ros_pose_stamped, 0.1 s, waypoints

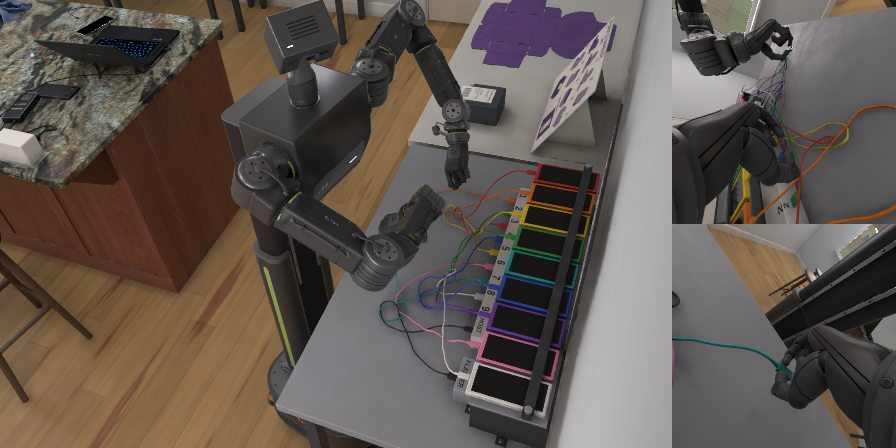R 206 82 68, -5 14 -99, -90 -45 -1, 3, tips 14 28 90, 16 49 92, 6 39 52, -9 35 46, -18 35 42. L 266 336 113, 37 4 -93, -19 98 -3, 13, tips 14 -22 90, 14 -58 92, 6 -37 63, -9 -34 56, -18 -33 50. Base. Camera 918 -864 1370, -49 51 -71, 79 60 -11
right_pose: {position: {x: 0.2059, y: 0.0823, z: 0.0683}, orientation: {x: -0.848, y: 0.525, z: 0.060, w: 0.045}}
right_gripper: {position: 0.0027}
right_thumb: {thumb_x: 0.0143, thumb_y: 0.0285, thumb_z: 0.0904}
right_index: {index_x: 0.0157, index_y: 0.0491, index_z: 0.0916}
right_middle: {middle_x: 0.0055, middle_y: 0.0386, middle_z: 0.0518}
right_ring: {ring_x: -0.0087, ring_y: 0.0354, ring_z: 0.0465}
right_little: {little_x: -0.0184, little_y: 0.0352, little_z: 0.0423}
left_pose: {position: {x: 0.2658, y: 0.3359, z: 0.1135}, orientation: {x: -0.095, y: 0.978, z: 0.001, w: 0.187}}
left_gripper: {position: 0.0127}
left_thumb: {thumb_x: 0.0143, thumb_y: -0.0219, thumb_z: 0.0901}
left_index: {index_x: 0.0144, index_y: -0.0577, index_z: 0.0917}
left_middle: {middle_x: 0.0055, middle_y: -0.0367, middle_z: 0.0625}
left_ring: {ring_x: -0.0085, ring_y: -0.0338, ring_z: 0.0558}
left_little: {little_x: -0.0182, little_y: -0.0329, little_z: 0.0501}
base: {forward: 0.0000, left: 0.0000, turn_left: 0.000}

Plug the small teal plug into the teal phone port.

right_pose: {position: {x: 0.2627, y: 0.1046, z: 0.1190}, orientation: {x: -0.674, y: 0.733, z: 0.060, w: 0.069}}
right_gripper: {position: 0.0000}
right_thumb: {thumb_x: 0.0184, thumb_y: 0.0520, thumb_z: 0.0729}
right_index: {index_x: 0.0207, index_y: 0.0271, index_z: 0.0731}
right_middle: {middle_x: 0.0056, middle_y: 0.0378, middle_z: 0.0523}
right_ring: {ring_x: -0.0089, ring_y: 0.0355, ring_z: 0.0461}
right_little: {little_x: -0.0178, little_y: 0.0345, little_z: 0.0431}
left_pose: {position: {x: 0.2660, y: 0.3360, z: 0.1134}, orientation: {x: -0.096, y: 0.978, z: 0.000, w: 0.183}}
left_gripper: {position: 0.0137}
left_index: {index_x: 0.0145, index_y: -0.0584, index_z: 0.0909}
left_middle: {middle_x: 0.0055, middle_y: -0.0367, middle_z: 0.0619}
left_ring: {ring_x: -0.0086, ring_y: -0.0334, ring_z: 0.0556}
left_little: {little_x: -0.0182, little_y: -0.0330, little_z: 0.0487}
base: {forward: 0.0000, left: -0.0001, turn_left: 0.000}
